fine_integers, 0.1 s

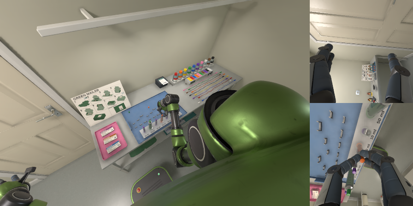R 456 -358 144, -7 -3 -100, -90 -43 7, 2, tips 0 -10 145, 12 6 144, -12 12 146. L 467 483 388, 83 56 0, 0 0 -100, 126, tips 0 75 145, 12 -74 147, -12 -74 147. Base. Head -33 52. Camera 95 -41 899, 52 -34 -78, -55 -84 0
45617,-35834,14449,26031,-16471,-596,151,0,-970,14484,1152,551,14416,-1151,1232,14640,46666,48297,38832,-14339,7612,-7625,12610,0,7517,14544,1152,-7408,14654,-1151,-7408,14654,0,0,0,-5789,9007

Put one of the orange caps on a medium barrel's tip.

45581,-35865,13939,26020,-16467,-618,0,0,-452,14302,1151,538,14419,-1151,270,14274,46694,48279,38818,-14348,7612,-7627,12610,0,7519,14542,1151,-7410,14652,-1152,-7410,14652,-7,3,0,-5786,9007
